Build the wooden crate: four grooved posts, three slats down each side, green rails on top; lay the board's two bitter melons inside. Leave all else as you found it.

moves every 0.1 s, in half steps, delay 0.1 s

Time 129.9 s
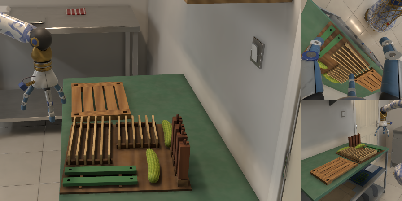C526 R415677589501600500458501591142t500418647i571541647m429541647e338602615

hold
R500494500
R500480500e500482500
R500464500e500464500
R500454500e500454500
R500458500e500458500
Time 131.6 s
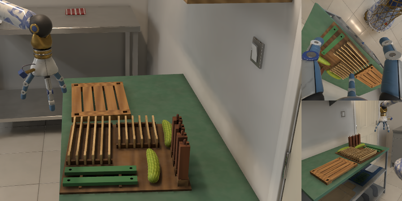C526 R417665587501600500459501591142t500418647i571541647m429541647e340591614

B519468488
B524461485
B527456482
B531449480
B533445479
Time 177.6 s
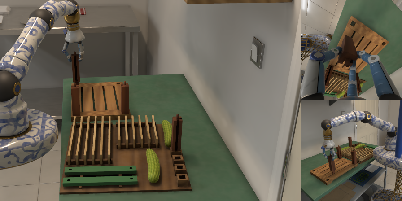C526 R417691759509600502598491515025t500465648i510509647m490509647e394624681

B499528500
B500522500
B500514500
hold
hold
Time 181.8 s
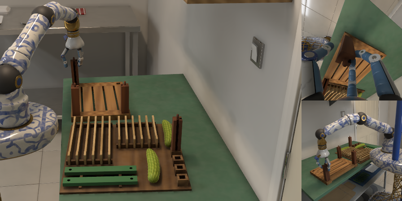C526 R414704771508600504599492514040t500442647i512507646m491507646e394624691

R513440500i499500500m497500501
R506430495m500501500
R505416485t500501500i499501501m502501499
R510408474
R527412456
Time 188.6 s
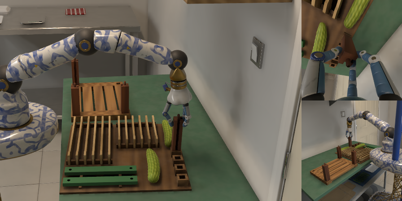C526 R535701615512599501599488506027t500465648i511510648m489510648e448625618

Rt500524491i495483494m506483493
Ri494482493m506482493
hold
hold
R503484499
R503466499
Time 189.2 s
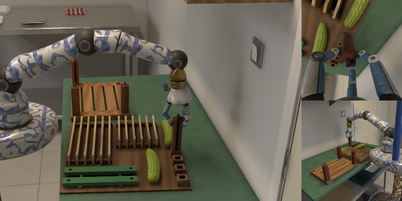C526 R536700615512599501599488506026t500465648i511509648m489509648e448625617

R498452499
R496446501
R492432504
R484420510500504500500
R474410523499510502500
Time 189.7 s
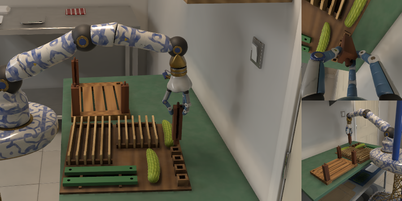C526 R534686616512599501599488506026t500464648i511509648m489509648e446622618

R465408537499516502500
R457418556499522502500
R451434568501526503500
R447448580501532504500
R446462586501536504500
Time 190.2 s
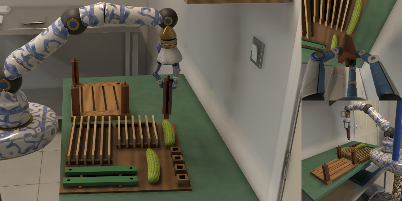C526 R522664631511599499598489483026t500464648i511509648m489509648e435607626

R444474591499538502500
R442480591499538502500
R441482593501538503500
R444482591501536503500
R443482593499536502500
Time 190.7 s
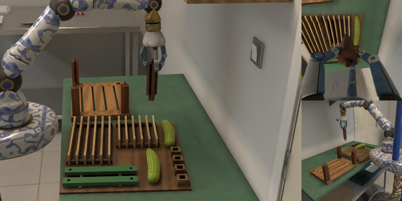C526 R507659656509600496586491451026t500464648i511509648m489509648e424599638

R444482591499538502500
R446484592499538502500
R444484591499538502500
R443484593500538500500
R443484593500538500500
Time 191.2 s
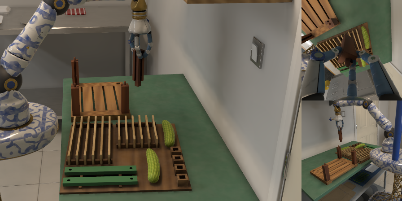C526 R492655681506600493564491424026t500464648i511508648m489509648e416598648

R446492592500538500500
R447502594500538500500
R449516593498536499500
R454528590498534499500
R463546583500532500500
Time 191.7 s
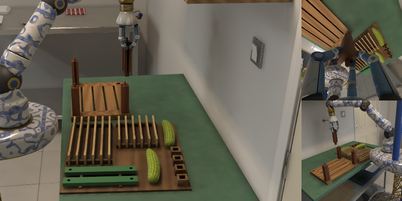C526 R478657706504599490535489407026t500464648i511508648m489509648e413603662

R470564574500528500500
R478578562500522500500
R488586551500514500500
R497590537500510500500
R502586526
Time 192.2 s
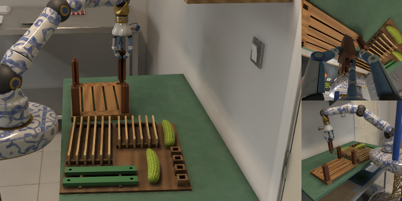C526 R473675721501599488518488402026t500464648i511508648m489509648e414611671

R505574516503502499500
R505556510
R503532503
R502510501
hold
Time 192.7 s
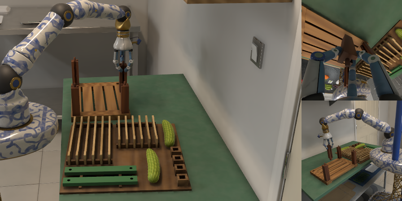C526 R475691725502599489516489402026t500464648i511508648m489509648e416618675

hold
B500501500
B500504500
B500511500
B500519500
B500526499
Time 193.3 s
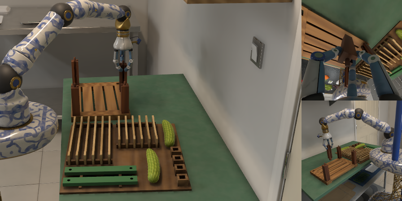C526 R474690727502599490516489402026t500464648i511508648m489509648e415617680

B500533499
B499537500
B499541500
B500545499
B500546499
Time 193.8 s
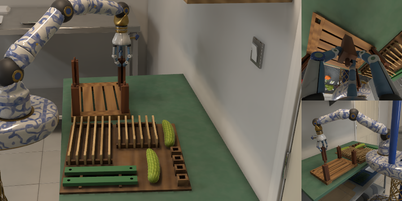C526 R471690746502599489516489402026t500464648i511508648m489509648e412617700

B499544499
B499542499
B500539499
B500534500
B500527500
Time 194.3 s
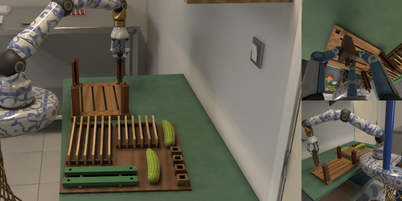C526 R468691768502599489515489402026t500464648i511508648m489509648e409618721

B500521500
B500513500
hold
hold
hold
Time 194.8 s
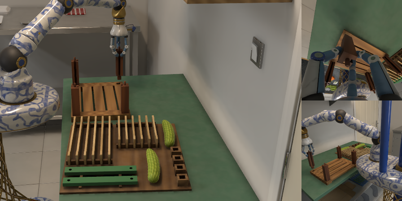C526 R467691776502599489515489402026t500464648i511508648m489509648e408618727

hold
hold
hold
hold
hold
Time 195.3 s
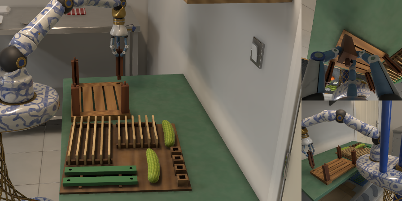C526 R467691776502599489515489402026t500464648i511508648m489509648e408617727

hold
R497510501
R493522502
R493524502499502502500
R495520503
R499516502
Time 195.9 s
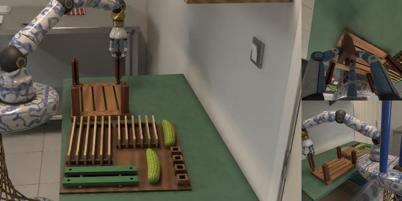C526 R466695776501599489514489402026t500464648i511508648m489509648e408619728

R500512500
R499510497
R498512499
R500516500
R500522500
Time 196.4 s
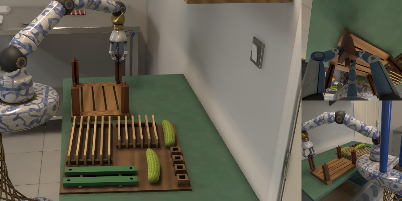C526 R466699776501599489514489402026t500464648i511508648m489509648e408620728

R500522500
R500518500
R500510500
hold
hold
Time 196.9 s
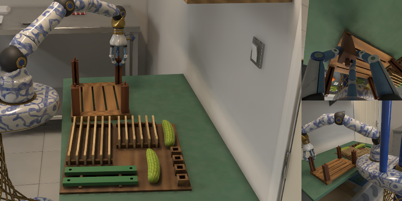C526 R466703776501599489514489402026t500464648i511508648m489509648e409621729

Rt500489500i502501500m498501500
R501500498t500476500i504502500m496502500
Rt500477500i505503500m495503500
Rt500477498i503503501m497503501
Ri500501500m500501500
Rt500495499i498499500m502499500
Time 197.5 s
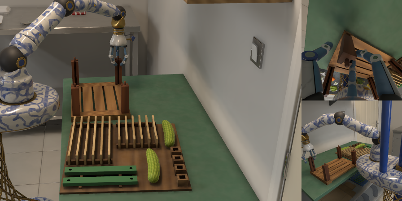C526 R466703776501599489514489402052t500434647i514511648m485511648e409621729

Rt500501500
Rt500503501
Rm501499500
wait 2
R501478492t500510499i506501499m494501499
R502454486t500516499
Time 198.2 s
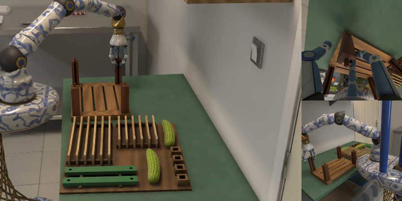C526 R466702776501599489514489402047t500438648i513510647m487510648e408620728

R502438488t500515499
R501436492498498499500t500512500
R495438484497494501500t500512500
R489446467499490502500t500512500
R487460450501486503500t500512500
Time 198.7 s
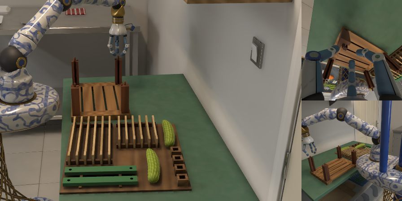C526 R465687772501599489517489402040t500459647i518511647m482511647e407614725

R485478436501482503500t500513500
R481492422501476503500t500513500
R477496409501472504500t500502499i497498499m503498498
R473498399501470504500t500508497i487493494m513492494
R472500397501470504500t500504500i501500500m499500500
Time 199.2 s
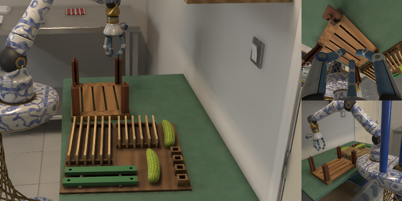C526 R459683749501600491540491409024t500474646i515509645m485509645e398595707

R473500393501468504500t500508498i494496497m506496497
R473500393501468504500t500512496i489494494m511494494
R473500393501468504500t500500501i505503502m495503502
R473500393501468504500
R473500393501468503500
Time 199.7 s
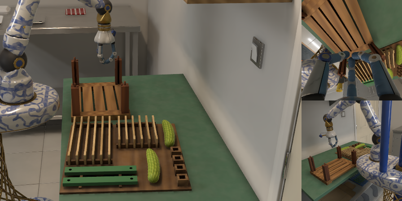C526 R452684720501600493566494425017t500482646i513508645m487508645e388585689

R473500393501468503500
R473500393501468504500
R473500393501470504500
R473500393501470503500
R473500393501468503500
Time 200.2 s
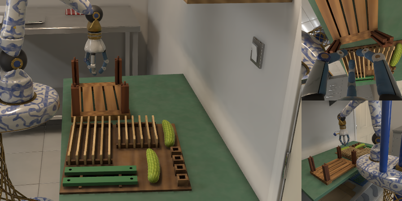C526 R444684692501600496585497447026t500479647i518511647m482510647e376580675

R474500391501468503500
R474500391501468503500
R473500393501468503500
R475502393499468502500
R475506393499468502500
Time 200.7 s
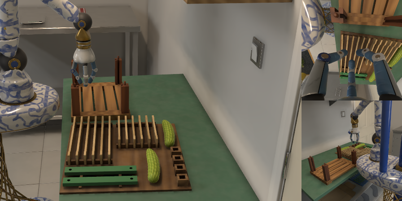C526 R436685663501600499597499475026t500479647i518511647m482511647e367579668

R475514393499470502500
R475530400499472502500
R478546405499472502500
R483566421499476502500
R486582439500482500500
